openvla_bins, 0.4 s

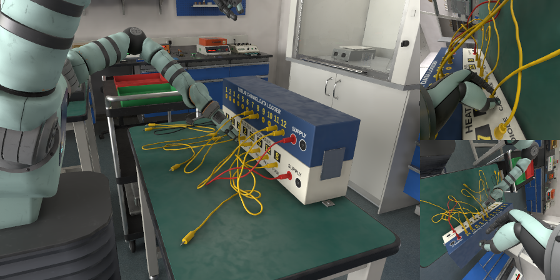R 54 -267 641, 56 82 12, -30 6 95, 9, tips 13 24 104, 13 54 105, 5 37 63. L 88 -2 1043, 58 62 53, -44 -31 84, 3, tips 14 -28 104, 15 -50 105, 5 -37 59. Base. Camera 458, -1 -92 -39

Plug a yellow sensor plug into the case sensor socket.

128 128 128 128 128 128 28 128 128 128 128 128 128 128 128 128 124 126 125 130 130 123 30 128 128 128 127 128 128 128 128 130 128 128 128
